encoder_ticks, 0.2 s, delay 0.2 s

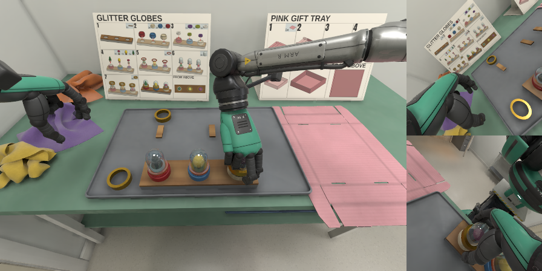R joints 122 24 -117 94 -47 97 45, 411 -93 70, 1 -1 -100, -97 -26 0, 69, tips 15 5 125, 24 89 125, 6 89 126, -10 41 66, -21 39 60. L joints 139 92 -111 135 79 -72 36, 442 280 164, 0 0 -100, -99 16 0, 55, tips 15 -11 124, 24 -82 126, 6 -81 125, -10 -40 66, -21 -39 60. Torso joints 174. Base. Head 0 35. Camera 180 0 416, 68 0 -74, 0 -100 0
3432,2318,718,3113,1519,3155,2560,69,15,5,125,24,89,125,6,89,126,-10,41,66,-21,39,60,3630,3093,784,3583,2944,1234,2462,55,15,-11,124,24,-82,126,6,-81,125,-10,-40,66,-21,-39,60,174,0,0,2048,2047,2447

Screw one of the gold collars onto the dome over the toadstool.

3472,2241,715,3224,1291,3221,2154,69,15,4,125,24,89,125,6,90,126,-10,41,65,-21,39,60,3626,3094,781,3584,2940,1238,2462,55,15,-11,124,24,-81,126,6,-81,125,-10,-40,66,-21,-39,60,176,0,0,2048,2045,2448
